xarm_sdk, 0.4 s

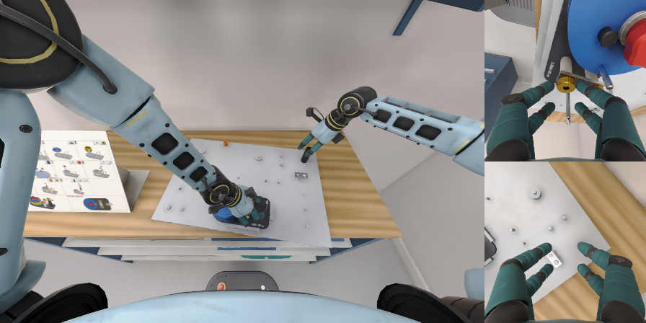R 551 -250 143, 20 21 -96, 71 -71 -1, 37, tips 19 -27 131, 19 27 131, -19 27 131, -19 -27 131. L 331 -40 85, 10 -47 -88, 98 22 0, 30, tips 19 23 131, 19 -23 131, -19 -23 131, -19 23 131. Base. Head 0 52. Camera 128 -3 586, 62 0 -78, 0 -100 0
right.set_servo_cartesian([550.6, -250.2, 143.1, -179.6, -17.0, 44.7])
right.set_gripper_position(284)
right.move_thumb(18.7, -26.6, 130.8)
right.move_index(18.6, 26.9, 130.8)
right.move_middle(-18.6, 26.8, 130.8)
right.move_ring(-18.6, -26.8, 131.1)
left.set_servo_cartesian([330.8, -40.1, 85.2, -180.0, 28.6, 102.5])
left.set_gripper_position(230)
left.move_thumb(18.8, 22.9, 131.0)
left.move_index(18.6, -23.4, 131.0)
left.move_middle(-18.6, -23.4, 130.9)
left.move_ring(-18.6, 23.1, 131.3)
base.move(0.0, 0.0, 0.0)
head.move(0.1, 51.5)

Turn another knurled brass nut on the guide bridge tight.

right.set_servo_cartesian([551.5, -249.0, 143.2, -179.7, -16.9, 44.7])
right.move_thumb(18.7, -26.7, 130.8)
right.move_index(18.6, 27.0, 130.8)
right.move_middle(-18.6, 27.5, 131.6)
right.move_ring(-18.6, -26.6, 131.1)
left.set_servo_cartesian([332.0, -38.8, 84.8, -180.1, 28.5, 103.1])
left.set_gripper_position(237)
left.move_thumb(18.8, 23.9, 131.0)
left.move_index(18.6, -23.4, 131.1)
left.move_middle(-18.6, -22.9, 131.1)
base.move(0.0, -0.1, 0.0)
